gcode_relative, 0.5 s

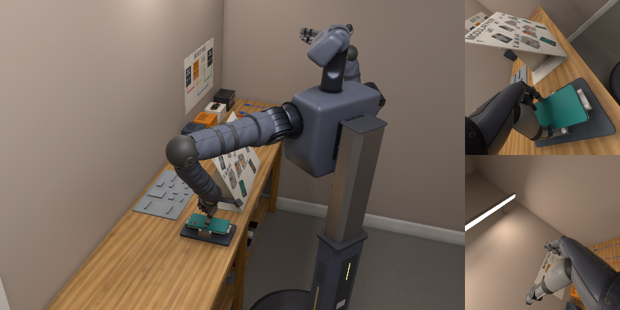R 527 -295 631, 63 77 11, 77 -64 5, 96, tips 15 -12 123, 21 106 124, 4 106 125, -13 107 122, -28 104 102. L 245 353 66, 13 14 -98, -79 61 -2, 36, tips 15 -11 124, 15 -82 125, 6 -44 74, -10 -40 66, -22 -39 60. Base. Camera -921 1058 1135, 71 -49 -50, -55 -83 4

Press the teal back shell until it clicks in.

T2 G91 G1 X0.1 Y-0.3 Z-2.3 A-1.1 B0.5 C4.4 S25.3
T2 M100 (thumb) -0.3 0.1 0.8
T2 M100 (index) -0.3 -1.0 0.8
T2 M100 (middle) 0.0 1.0 0.4
